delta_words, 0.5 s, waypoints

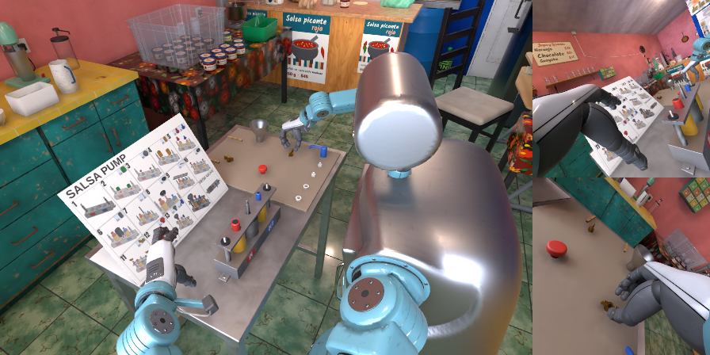R 75 679 1011, 0 100 0, -77 0 64, 26, tips 15 26 124, 21 67 125, 4 67 125. L -197 555 415, 9 77 64, 40 56 -73, 96, tips 15 12 123, 21 -106 124, 4 -106 125. Base. Camera 730, -2 63 77, 100 3 0

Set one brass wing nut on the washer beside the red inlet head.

R down 28 tipaway 0 close 9t500504500i500496500m500494500 L up 1 B500499500
